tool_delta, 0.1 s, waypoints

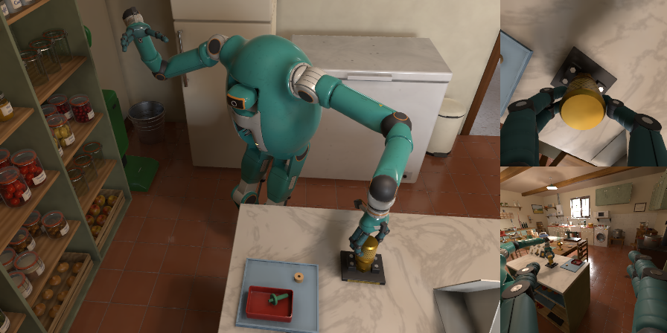R -382 534 1363, 39 7 -92, -92 -1 -39, 126, tips 0 -75 146, 12 74 147, -12 74 147. L 338 938 771, 0 100 0, 91 1 42, 46, tips 0 32 145, 12 -31 146, -12 -32 146. Base. Camera 1047, -1 63 78, 100 2 0

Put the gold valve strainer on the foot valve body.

R500500501500500500500 L500501505499501579485t500467487i500526492m500528491 B500500500
